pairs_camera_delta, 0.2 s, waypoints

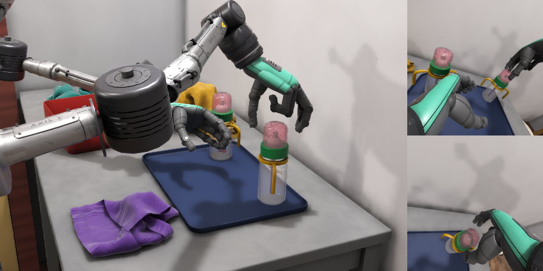R 141 -26 1010, 0 92 39, 99 6 -15, 72, tips 15 3 125, 24 90 126, 7 90 126, -10 40 63, -21 39 57. L 11 13 1114, 48 70 -54, -85 20 -50, 73, tips 15 -2 124, 21 -91 126, 4 -91 125, -12 -91 122, -28 -92 108. Base. Camera 530, 1 -93 -38

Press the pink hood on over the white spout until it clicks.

R: position x=-12 y=-30 z=-26 rotation rx=-0.1 ry=+0.2 rz=+0.1 grip=+2 thumb thumb_x=+0 thumb_y=-1 thumb_z=+0 index index_x=+0 index_y=+1 index_z=+0 middle middle_x=+0 middle_y=+1 middle_z=+0 ring ring_x=+0 ring_y=+0 ring_z=+1 little little_x=+0 little_y=+0 little_z=+2 | L: position x=+0 y=+0 z=+0 grip=+1 thumb thumb_x=+0 thumb_y=+1 thumb_z=+0 index index_x=+0 index_y=+0 index_z=+0 middle middle_x=+0 middle_y=+0 middle_z=+0 ring ring_x=+0 ring_y=+0 ring_z=+0 little little_x=+0 little_y=+0 little_z=+0 | base forward=+0 left=+0 turn_left=+0.0
